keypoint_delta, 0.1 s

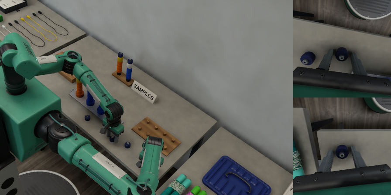R 182 1459 947, 1 100 0, -86 1 52, 46. L -11 1458 1131, 1 100 0, -76 1 65, 46. Base. Camera 1477, 8 71 70, 99 -12 0

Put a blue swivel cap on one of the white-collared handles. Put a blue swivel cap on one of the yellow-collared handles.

R500502500 L500503500 B500500500
